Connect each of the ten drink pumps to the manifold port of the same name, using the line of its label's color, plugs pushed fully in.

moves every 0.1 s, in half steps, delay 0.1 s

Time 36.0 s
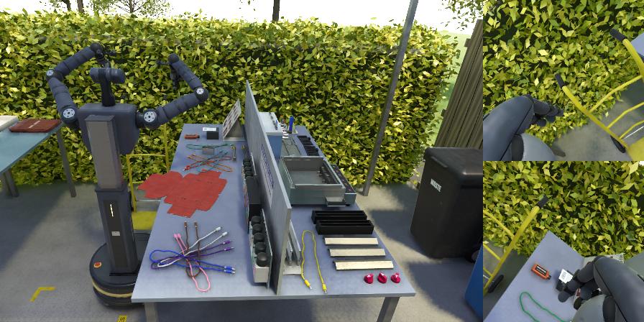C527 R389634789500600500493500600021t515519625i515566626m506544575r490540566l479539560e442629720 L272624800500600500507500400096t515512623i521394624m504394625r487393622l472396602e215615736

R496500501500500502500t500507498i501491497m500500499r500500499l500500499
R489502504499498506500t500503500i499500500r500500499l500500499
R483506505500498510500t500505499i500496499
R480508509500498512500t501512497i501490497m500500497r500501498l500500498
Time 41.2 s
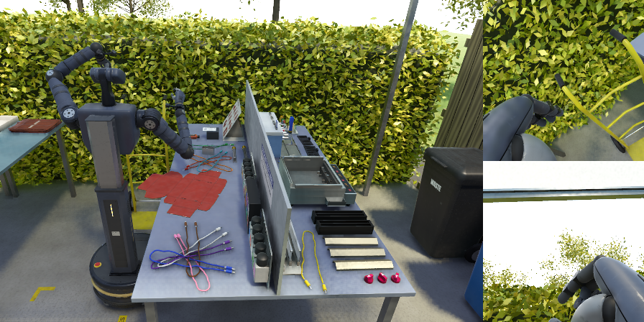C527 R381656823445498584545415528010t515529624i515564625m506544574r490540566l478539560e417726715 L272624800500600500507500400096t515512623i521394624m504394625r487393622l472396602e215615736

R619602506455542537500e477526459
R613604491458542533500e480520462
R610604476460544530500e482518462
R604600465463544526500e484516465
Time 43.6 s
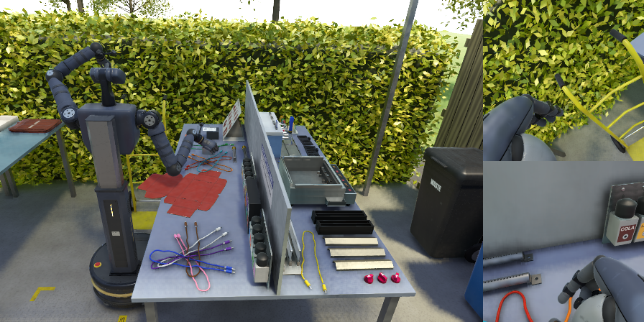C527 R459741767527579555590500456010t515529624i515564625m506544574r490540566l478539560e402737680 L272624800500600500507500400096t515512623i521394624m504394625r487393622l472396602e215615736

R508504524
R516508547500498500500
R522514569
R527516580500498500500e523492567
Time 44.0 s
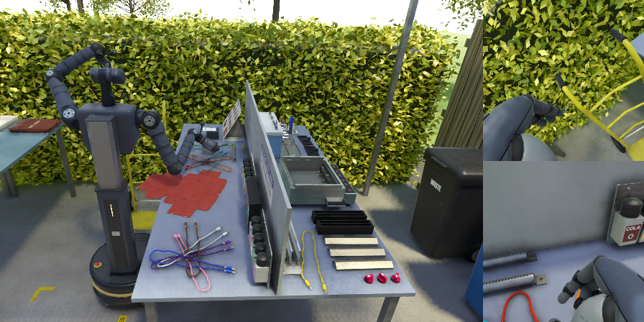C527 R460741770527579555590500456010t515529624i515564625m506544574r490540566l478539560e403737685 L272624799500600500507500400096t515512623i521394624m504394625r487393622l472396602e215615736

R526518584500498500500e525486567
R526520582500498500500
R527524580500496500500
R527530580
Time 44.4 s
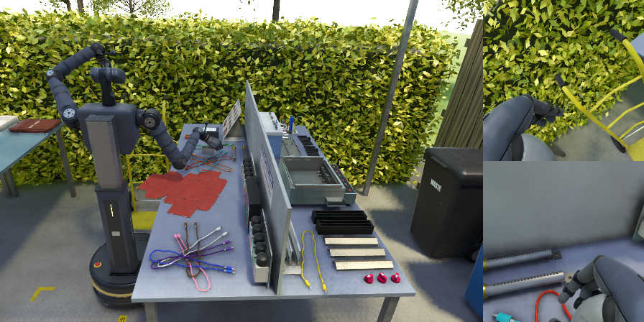C527 R466746788526579555590500457010t515529624i515564625m506544574r490540566l478539560e408735701 L272624800500600500507500400096t515512623i521394624m504394625r487393622l472396602e215615736

R525534577502498500500
R522536569502498498500
R514542545500498500500
R506542521500498500500e502494514
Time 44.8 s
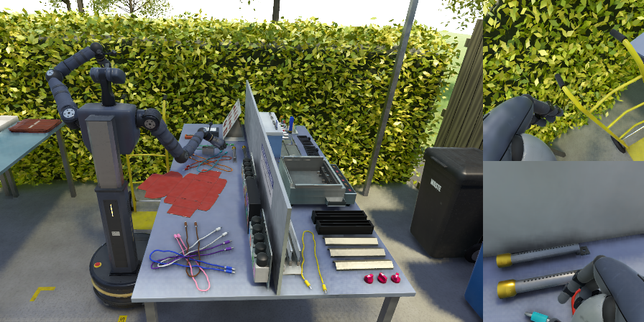C527 R472754807525579556591500459010t515529624i515564625m506544574r490540566l478539560e409731716 L272624800500600500507500400096t515512623i521394624m504394625r487393622l472396602e215615736

R501528506
hold
hold
hold
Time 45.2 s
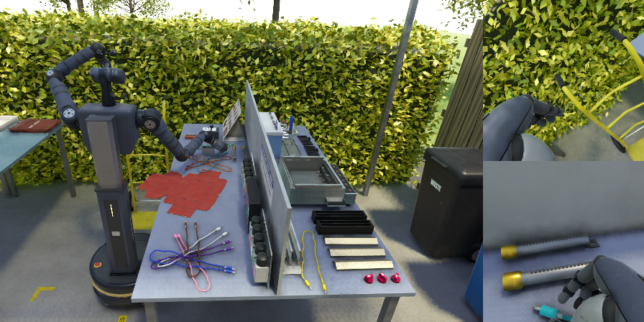C527 R473760810525579556592500460010t515529624i515564625m506544574r490540566l478539560e409730718 L272624800500600500507500400096t515512623i521394624m504394625r487393622l472396602e215615736

R511506508500502500500
R522514514
R518518511500502500500
R508522503
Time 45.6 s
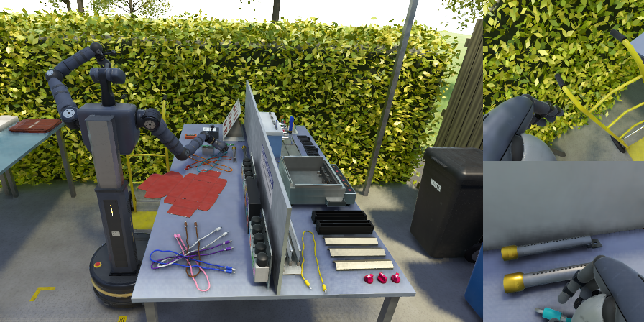C527 R475761811525579556591500459010t515529624i515564625m506544574r490540566l478539560e409729720 L272624800500600500507500400096t515512623i521394624m504394625r487393622l472396602e215615736

R502520500
R498518498
R498516500
R500514500
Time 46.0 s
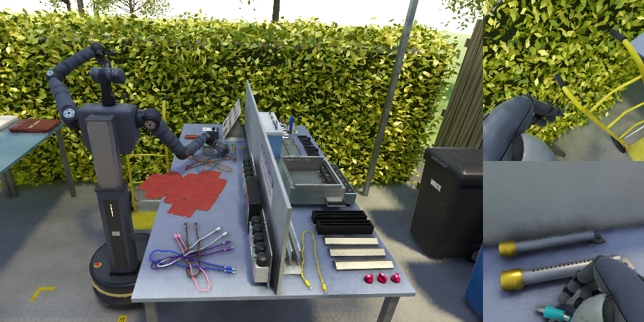C527 R477766812525579556591500459010t515529624i515564625m506544574r490540566l478539560e409728721 L272624800500600500507500400096t515512623i521394624m504394625r487393622l472396602e215615736

R500506500
R500502500
hold
hold
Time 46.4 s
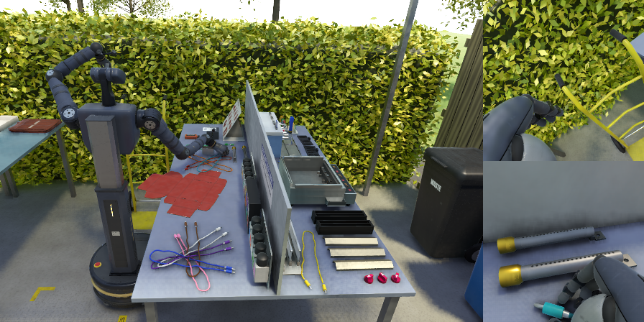C527 R477768812525579556591500459010t515529624i515564625m506544574r490540566l478539560e408729721 L272624800500600500507500400096t515512623i521394624m504394625r487393622l472396602e215615736

R500502500
R500506500
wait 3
R502502498
R502500498
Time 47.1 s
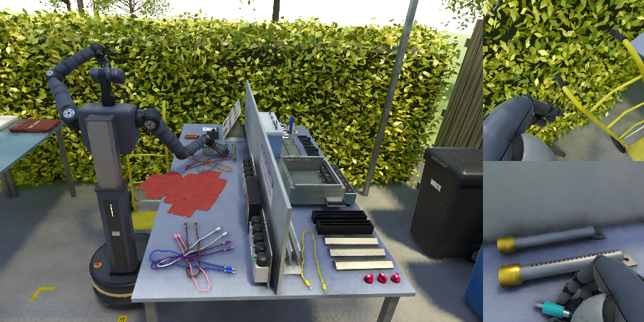C527 R476768812525579556591500459010t516529624i515564625m506544574r490540566l478539560e408728722 L272624800500600500507500400096t515512623i521394624m504394625r487393622l472396602e215615736

Rt499500500
Rt498500500
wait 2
R500500500t499505500i500496500
hold
Rt499505500i500496500
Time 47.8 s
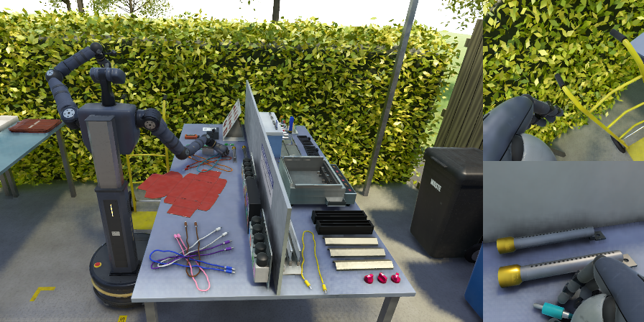C527 R477768812525579556591500459010t515529625i515564625m506544574r490540566l478539560e408728721 L272624800500600500507500400096t515512623i521394624m504394625r487393622l472396602e215615736

Rt500505500i501495500
Rt500505500
Rt499501500i500498500
Rt501513495i502488495m500500499r500500499l501500499
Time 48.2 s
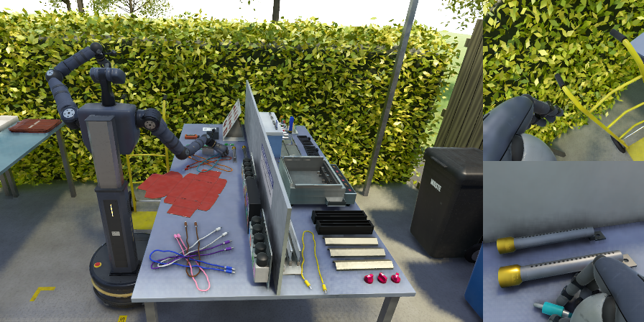C527 R477768812525579556591500459003t516534625i516560626m506544574r490540566l478539560e408728721 L272624800500600500507500400096t515512623i521394624m504394625r487393622l472396602e215615736

Rt502526489i504476489m500500497r500500497l501500497
Rt503530486i505472486
Rt502522491i503480491m500500497r500500497
Rt501515495i501486495m500500497r500500497l501500497
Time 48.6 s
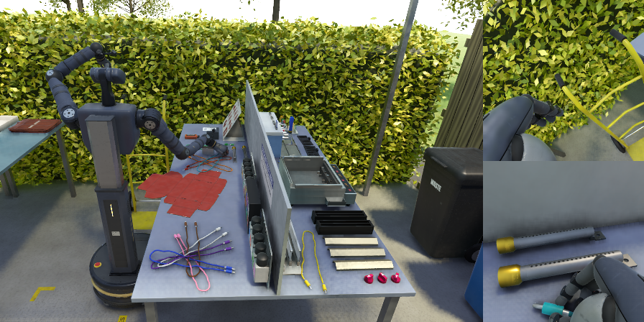C527 R477768812525579556591500459000t516535624i517558625m506544572r490540564l479539558e408728721 L272624800500600500507500400096t515512623i521394624m504394625r487393622l472396602e215615736

Rt502514495m500500497
Rm500500497r500500497
Rm500500497r500500497l500500498
hold
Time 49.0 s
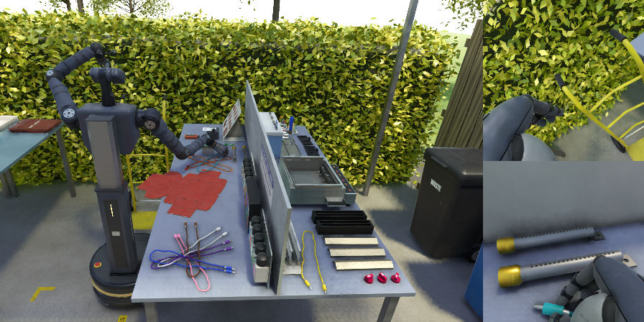C527 R477768812525579556591500459001t515536624i517558625m506544568r490540560l480539555e408728721 L272624800500600500507500400096t515512623i521394624m504394625r487393622l472396602e215615736

R498486498500502500500m500500497r500501497l500500498
R497460493500506500500
R495434481500514500500m500500497l500501499
R491420460500522500500e500506488
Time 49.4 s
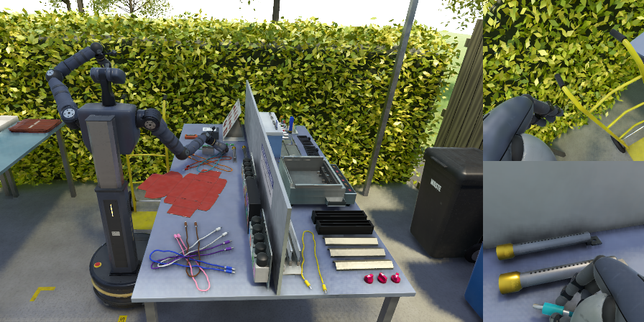C527 R476762811527579555590500456001t515536624i517558625m506544565r491541557l479539552e408729721 L272624800500600500507500400096t515512623i521394624m504394625r487393622l472396602e215615736

R486422439500528500500t503516494i502484493m500501498r499501499l500501499e498510477
R487434421500528500500t503520492i503480491l500501499
R489446411500528500500t504523491i504477490r499501499
R490450409500528500500t505527488i505475488r500502499l500501499
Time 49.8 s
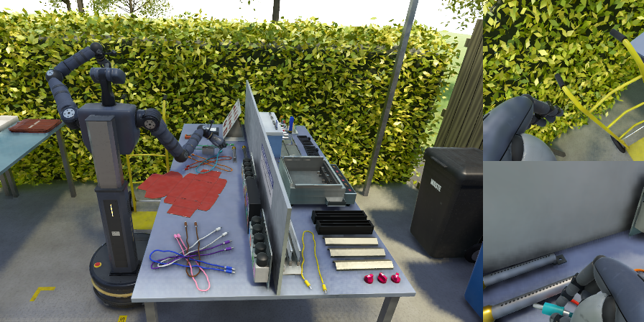C527 R474748798536579550581500441001t515535624i516558625m506545563r490541557l479541551e408731717 L272624800500600500507500400096t515512623i521394624m504394625r487393622l472396602e215615736

R490452409500528500500t505530486i506473486
R490452409500528500500t505533484i506470484e499508469
R490450409500528500500e490510478
R490450407498528500500t505533484i506469484e462516499
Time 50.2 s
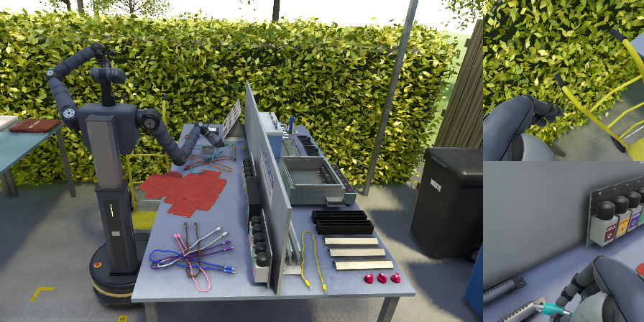C527 R472735775547578540565501424000t515536624i516557625m506545563r490543556l478542551e406734709 L272624800500600500507500400096t515512623i521394624m504394625r487393622l472396602e215615736

R490456407498528500500e442520516
R492462405500528500500e437516524
R495474402500530500500e451512512
R497486398498530500500
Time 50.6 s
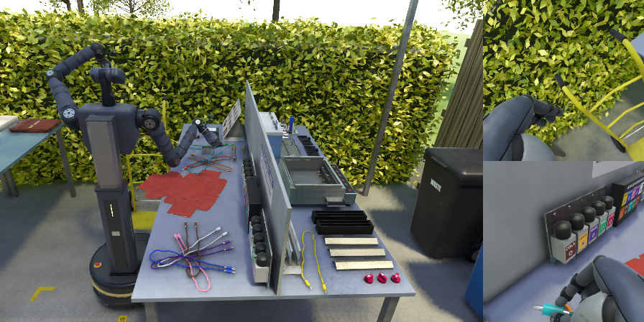C527 R471726754554579530548501412000t515536624i517557625m506545563r490543556l478542551e395738711 L272624800500600500507500400096t515512623i521394624m504394625r487393622l472396602e215615736

R500496394498530500500
R502500395498528500500
R502500397500528500500e483508479
R502498397500528500500e468506507
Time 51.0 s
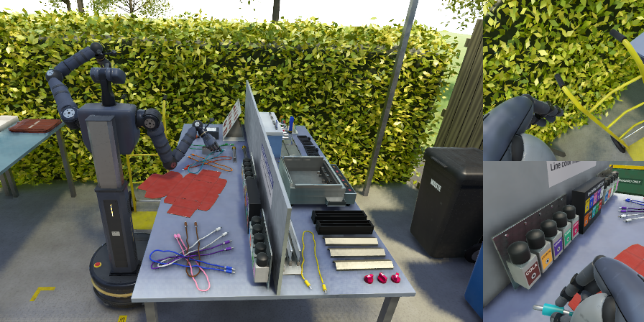C527 R471725730559579517528501404000t515536624i517557625m506545563r490543556l478542551e391740706 L272624800500600500507500400096t515512623i521394624m504394625r487393622l472396602e215615736

R501500399498528500500e467504515
R501500399498530500500e477502514
R501500399500530500500t507533484i506469483e488500512
R504500397500528500500e491498515
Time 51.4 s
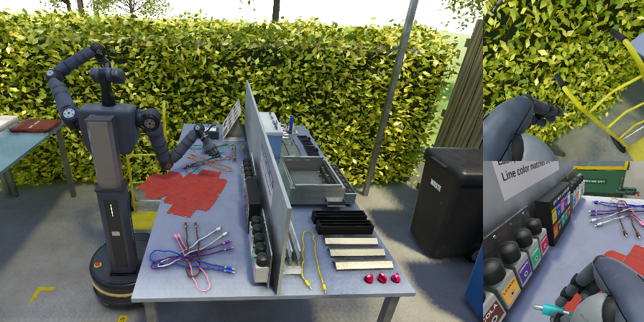C527 R472725710561579506509501400000t515536624i517557625m506545563r490543556l478542551e385741707 L272624800500600500507500400096t515512623i521394624m504394625r487393622l472396602e215615736

R506504397498524500500e496498510
R505510399498520500500e504502489
R508516398498516500500e507506469
R512520398500512500500t502532484e507506459
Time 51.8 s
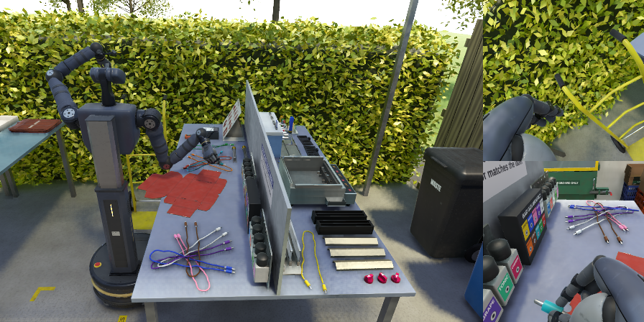C527 R473727684561579494489500401000t519537624i516557625m506545563r490543556l478542551e384741708 L272624800500600500507500400096t515512623i521394624m504394625r487393622l472396602e215615736

R514526399500510500500e506506456
R514526399498508500500e506504454
R513526401498508500500e506502454
R513524401500508500500e508500455
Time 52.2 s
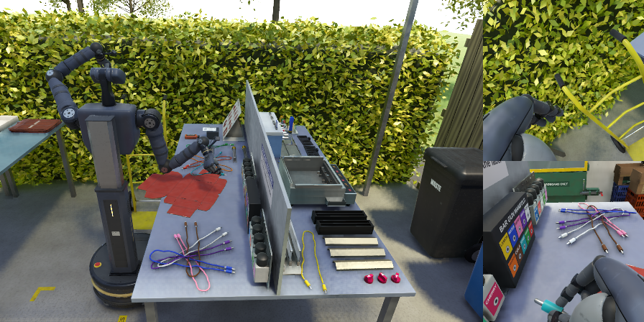C527 R476732661561579489482500402000t519537624i516557625m506545563r490543556l478542551e386742698 L272624800500600500507500400096t515512623i521394624m504394625r487393622l472396602e215615736

R513526401500508500500e510500455
R512526398500508500500e512498455
R513526401500506500500e512496453
R515526403500506500500t500532484e515494452
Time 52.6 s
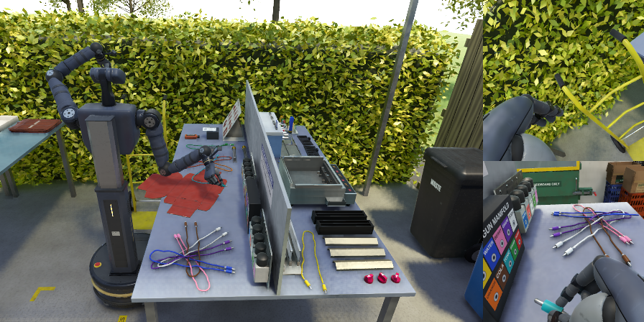C527 R479738638560579486477501403000t519537624i516557625m506545563r490543556l478542551e388742688 L272624800500600500507500400096t515512623i521394624m504394625r487393622l472396602e215615736

R520528406498500500500e513492449
R529532414498492500500e511488447
R538536421500484500500e510486443
R547538431500476500500e511482439
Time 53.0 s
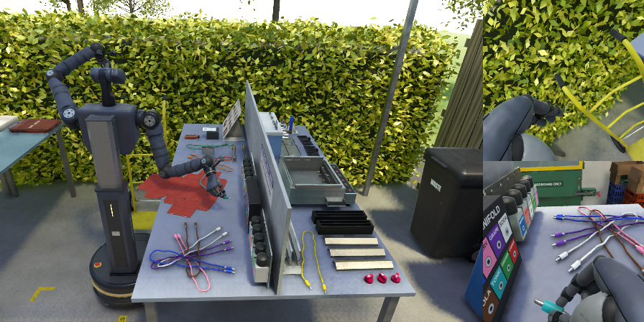C527 R485745618560579488479500402000t518537624i516557625m506545563r490543556l478542551e391740677 L272624800500600500507500400096t515512623i521394624m504394625r487393622l472396602e215615736

R549538438500472502500e511478437
R551538440500472502500e515474436
R551532452500478500500e518472442
R551522474498486500500e526474458
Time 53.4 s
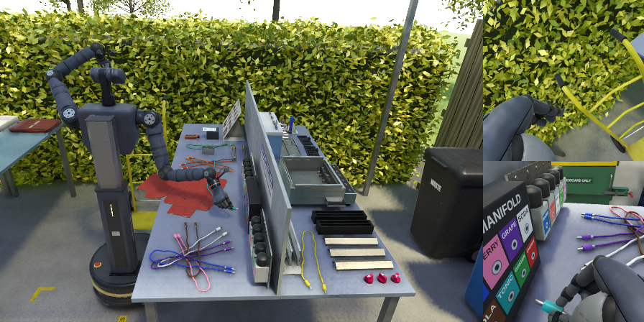C527 R496754604561580500498501400000t518537624i516557625m506545563r490543556l478542551e394735663 L272624800500600500507500400096t515512623i521394624m504394625r487393622l472396602e215615736

R540512493t500531484i507468482
R518504501500498500500
R504500503
hold
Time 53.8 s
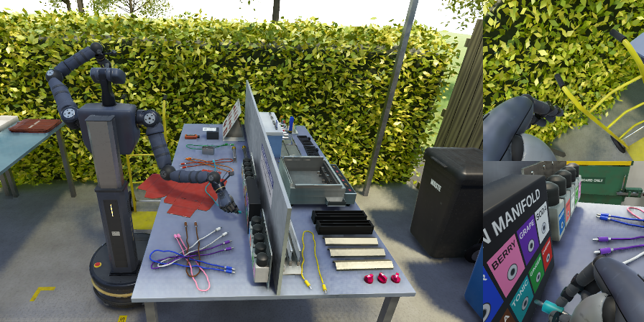C527 R503756602561579502503500400000t518537624i516557625m506545563r490543556l478542551e399731657 L272624800500600500507500400096t515512623i521394624m504394625r487393622l472396602e215615736

hold
R504500501500492502500
R508500499499484504500
R508500499499482504500
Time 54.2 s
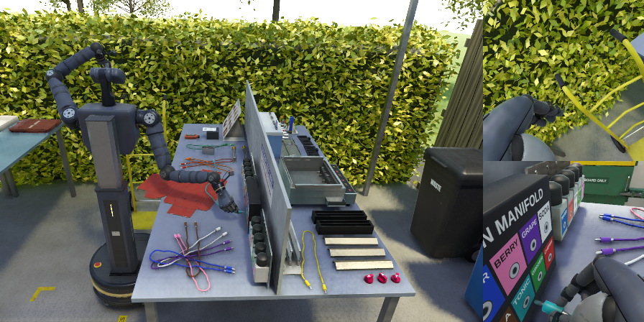C527 R504756603560580504507500400000t517537624i516557625m506545563r490543556l478542551e399731657 L272624800500600500507500400096t515512623i521394624m504394625r487393622l472396602e215615736

R506500499499484504500
R504500501500490502500
hold
hold
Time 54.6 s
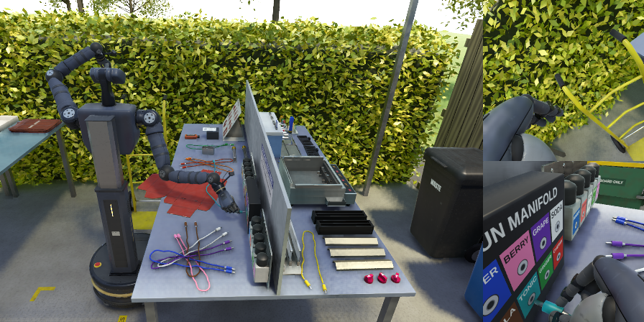C527 R505756603558581510516500401000t517537624i516557625m506545563r490543556l478542551e398729653 L272624800500600500507500400096t515512623i521394624m504394625r487393622l472396602e215615736

Rt500531485
hold
R510500500
R518500499500500498500
R514500498
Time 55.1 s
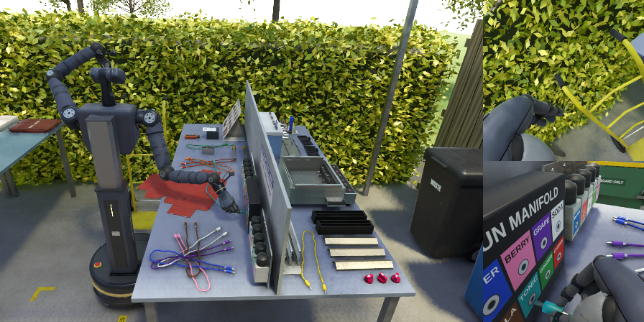C527 R506756603558581510516500401000t517537624i516557625m506545563r490543556l478542551e399729653 L272624800500600500507500400096t515512623i521394624m504394625r487393622l472396602e215615736

hold
hold
R502500502
hold
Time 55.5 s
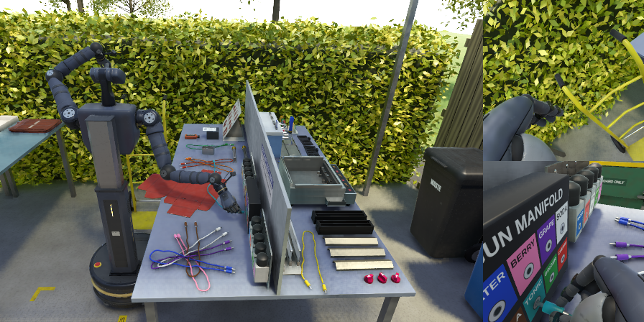C527 R507756603558581510516500401000t517537624i516557625m506545563r490543556l478542551e400728653 L272624800500600500507500400096t515512623i521394624m504394625r487393622l472396602e215615736

hold
R506500503500506500500
R511500504500514500500t500531485i507468481
R515500507500522500500
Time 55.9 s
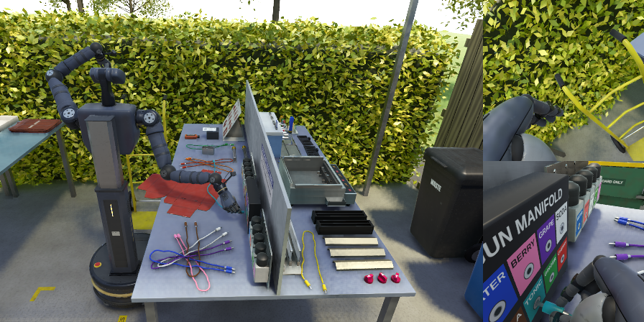C527 R507756603558581508514500401000t516537624i516557625m506545563r490543556l478542551e401728653 L272624800500600500507500400096t515512623i521394624m504394625r487393622l472396602e215615736

R519500509500524500500
R520500512500520500500
R517502509500514500500
R516502511
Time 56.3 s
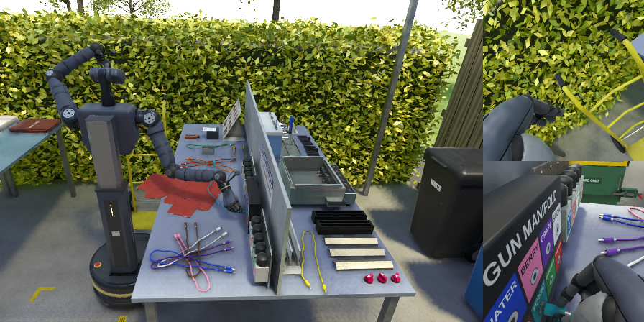C527 R509756603559581498497500400000t512537624i516557625m506545563r490543556l478542551e407728659 L272624800500600500507500400096t515512623i521394624m504394625r487393622l472396602e215615736

R518502511t506531485
R518504511
hold
R518504511
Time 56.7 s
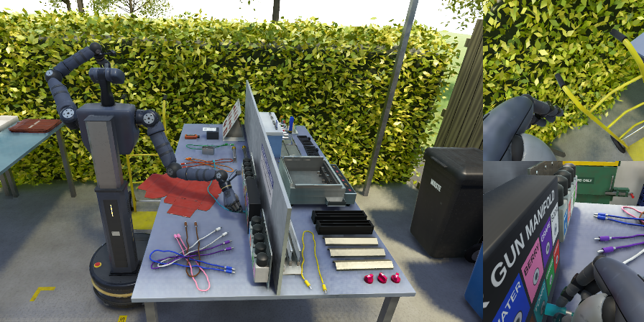C527 R510756604559581496494500400000t512537624i516557625m506545563r490543556l478542551e409728660 L271624799500600500507500400096t515512623i521394624m504394625r487393622l472396602e215615736

hold
R517504509t505524490i505475488 L506500501
R511506506500494500500t502508498i502491497
R504508503500490500500t500499500i500501500
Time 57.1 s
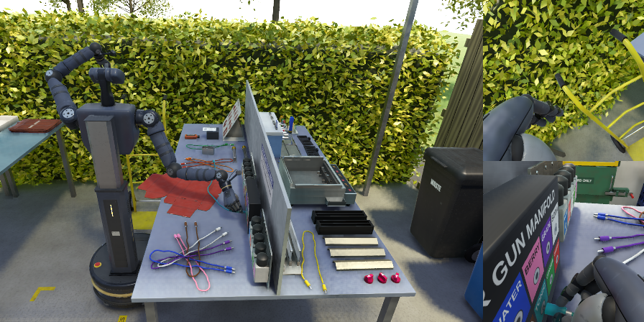C527 R510756604558581496494500400000t512537624i516558625m506545563r490543556l478542551e409728660 L271624799500600500507500400096t515512623i521394624m504394625r487393622l472396602e215615736

R496510497500490498500t500498500i500501500 L508500503
R491510492500490498500t499498500i500500499
R491508494
hold
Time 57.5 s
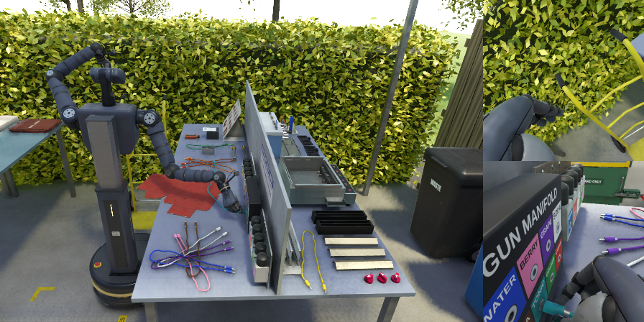C527 R509757603560580500501499400003t513534624i516560625m506545563r490543556l478542551e405729659 L272624800500600500507500400096t515512623i521394624m504394625r487393622l472396602e215615736

R496504497 L502498498
Rt499501499
R498502498t502506499i500498500m500499511r500497510l501498509
Rt504520493i502486495m500499509r500498508l501498507 L500500500
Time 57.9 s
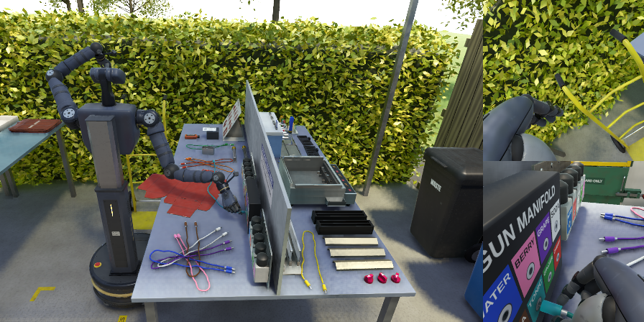C527 R508757603559580500501500400004t513533624i516560624m506545563r490543556l478541551e405729658 L272624800500600500507500400096t515512623i521394624m504394625r487393622l472396602e215615736

Rt505531487i504475489m500499505r500499504l501499503 L498500500
R500500500t505534484i506471485m500500497r500500497l500500498
Rm500500497r500500497 L498500498
Rt504529487i503474487m500500497r500500497l500501498
